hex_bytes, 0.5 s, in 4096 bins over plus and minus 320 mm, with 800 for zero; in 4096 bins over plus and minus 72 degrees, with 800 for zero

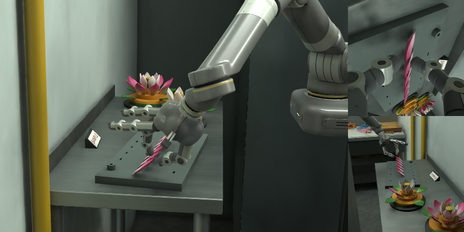R -30 440 1347, -42 75 51, -80 -57 19, 13, tips 0 -19 176, 30 125 157, 0 17 179, -30 124 157. Base. Camera 527, 1 25 97, 100 -2 0

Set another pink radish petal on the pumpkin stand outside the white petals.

803802866800800800FFF8008317FD8008008008007CD7FD800800800800800800
